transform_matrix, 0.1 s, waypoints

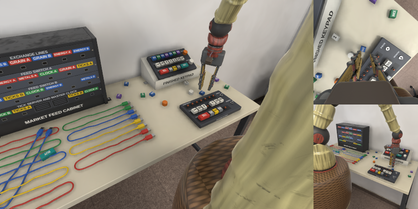R 579 -186 69, -1 0 -100, -66 -75 0, 28. Base. Camera -57 274 570, 72 -24 -65, -29 -96 3
matrix: 0.750 -0.661 -0.008 0.579 -0.661 -0.750 0.005 -0.186 -0.009 0.001 -1.000 0.069; gripper: 0.028
base: 0.000 0.000 0.000

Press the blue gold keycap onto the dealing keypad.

matrix: 0.561 -0.828 0.001 0.593 -0.828 -0.561 0.010 -0.186 -0.008 -0.006 -1.000 0.062
base: 0.000 -0.001 0.001
